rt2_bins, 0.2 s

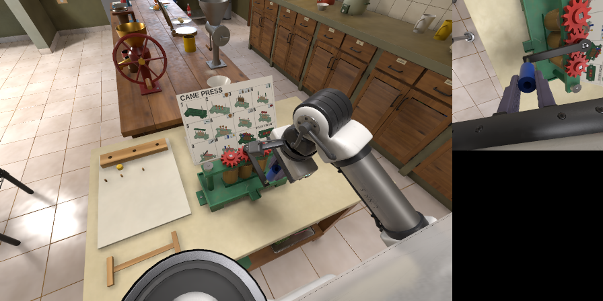R 463 -256 278, 24 -1 -97, 97 0 24, 23. Base. Head -22 49. Camera 242 -29 685, 61 -25 -75, -37 -93 0

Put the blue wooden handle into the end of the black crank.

0 129 128 124 128 128 128 254 128 128 128 128 128
